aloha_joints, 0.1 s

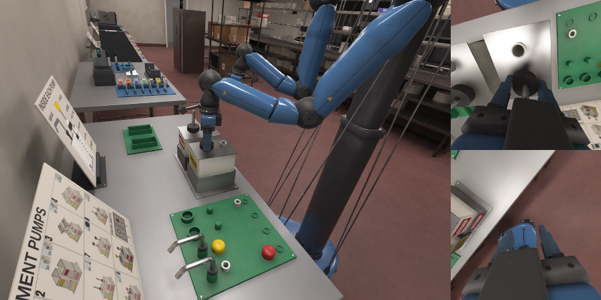R joints 23 -8 128 0 -111 -3, 373 -340 224, 15 -6 -99, -35 -94 1, 54. L joints -22 20 85 0 -105 -164, 522 41 176, 0 0 -100, 9 100 0, 54. Torso joints 845. Base. Camera 591 757 589, -17 -84 -52, -99 14 9
[-0.376, 0.348, 1.485, 0.000, -1.833, -2.860, 0.58, 0.403, -0.133, 2.231, 0.002, -1.934, -0.049, 0.57, 0.845, 0.000, 0.000, 0.000]

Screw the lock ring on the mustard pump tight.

[-0.376, 0.348, 1.484, 0.000, -1.833, -2.868, 0.64, 0.403, -0.134, 2.232, 0.002, -1.934, -0.049, 0.57, 0.845, 0.000, 0.000, 0.000]
